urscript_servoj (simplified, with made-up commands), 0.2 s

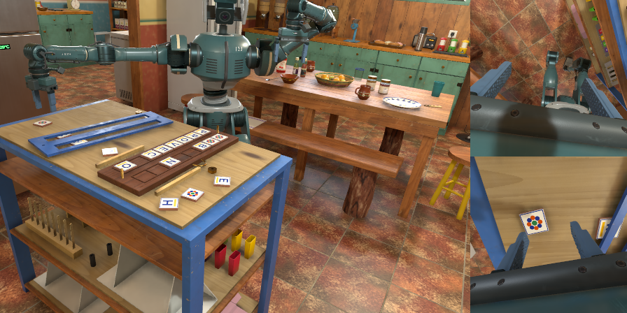R joints 80 84 -68 44 -99 98 -7, 315 -743 91, 1 1 -100, 56 83 2, 66. L joints 153 49 -119 107 -47 100 -128, 349 228 310, 0 0 -100, 0 -100 0, 110. Torso joints 337. Base. Camera 1742 -310 557, -88 21 -43, 20 98 7
right: servoj([1.4024, 1.4664, -1.1819, 0.7665, -1.7261, 1.7097, -0.1219])
right: rq_move(102)
left: servoj([2.6725, 0.8508, -2.0733, 1.8743, -0.8192, 1.7475, -2.2324])
left: rq_move(0)
set_torso([0.337])
set_base([0.000, 0.000, 0.0000])

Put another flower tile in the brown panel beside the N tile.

right: servoj([1.3808, 1.4183, -1.1850, 0.5979, -1.7371, 1.6526, -0.2517])
set_base([0.000, 0.000, 0.0002])
